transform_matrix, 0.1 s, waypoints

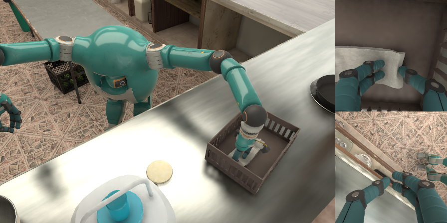R 572 -221 139, -1 0 -100, -100 3 1, 3, tips 0 -10 145, 12 10 147, -12 9 147. L 498 618 26, -1 0 -100, 83 -56 -1, 25, tips 0 22 146, 12 -20 146, -12 -20 146. Camera 1063 427 816, -69 -11 -71, -15 99 0
right matrix: -0.034 -0.999 -0.007 0.572 -0.999 0.034 -0.003 -0.221 0.004 0.007 -1.000 0.139; gripper: 0.003; thumb: 0.000 -0.010 0.145; index: 0.012 0.010 0.147; middle: -0.012 0.009 0.147
left matrix: 0.559 0.829 -0.011 0.498 0.829 -0.559 0.001 0.618 -0.005 -0.010 -1.000 0.026; gripper: 0.025; thumb: 0.000 0.022 0.146; index: 0.012 -0.020 0.146; middle: -0.012 -0.020 0.146

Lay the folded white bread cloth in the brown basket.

right matrix: -0.034 -0.999 -0.008 0.573 -0.999 0.034 -0.004 -0.221 0.004 0.008 -1.000 0.139; thumb: 0.000 -0.010 0.146
left matrix: 0.559 0.829 -0.012 0.498 0.829 -0.559 -0.002 0.619 -0.008 -0.009 -1.000 0.024; thumb: 0.000 0.020 0.146; index: 0.012 -0.020 0.147; middle: -0.012 -0.020 0.147
